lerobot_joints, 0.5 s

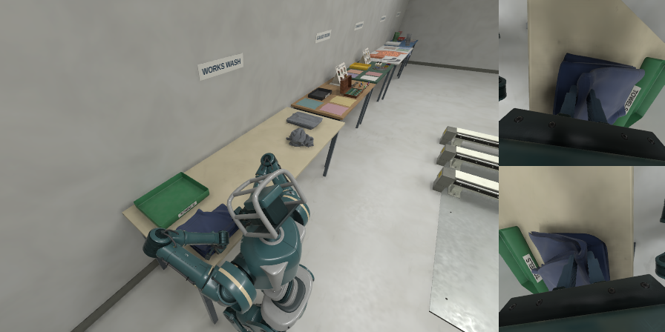R joints 109 36 -129 144 -136 75 29, 358 -142 59, 54 -1 -84, -84 0 -54, 20. L joints 112 15 -126 136 -126 73 40, 361 67 62, 55 1 -84, 84 0 55, 20. Torso joints 334. Base. Camera -202 409 1110, 49 -61 -62, -79 -62 -2
{"right_j1.pos": 109.1, "right_j2.pos": 35.5, "right_j3.pos": -129.2, "right_j4.pos": 143.9, "right_j5.pos": -136.2, "right_j6.pos": 74.7, "right_j7.pos": 29.4, "right_grip.pos": 18, "left_j1.pos": 112.2, "left_j2.pos": 14.9, "left_j3.pos": -125.5, "left_j4.pos": 136.0, "left_j5.pos": -126.1, "left_j6.pos": 73.3, "left_j7.pos": 40.0, "left_grip.pos": 18, "t1.pos": 333.6, "forward.pos": 0.0, "left.pos": 0.0, "turn_left.pos": 0.0}

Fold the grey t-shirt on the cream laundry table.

{"right_j1.pos": 110.6, "right_j2.pos": 36.3, "right_j3.pos": -128.2, "right_j4.pos": 143.9, "right_j5.pos": -132.5, "right_j6.pos": 73.5, "right_j7.pos": 27.5, "right_grip.pos": 36, "left_j1.pos": 113.1, "left_j2.pos": 16.1, "left_j3.pos": -124.4, "left_j4.pos": 135.8, "left_j5.pos": -123.2, "left_j6.pos": 71.7, "left_j7.pos": 37.7, "left_grip.pos": 36, "t1.pos": 333.6, "forward.pos": 0.0, "left.pos": 0.0, "turn_left.pos": 0.0}
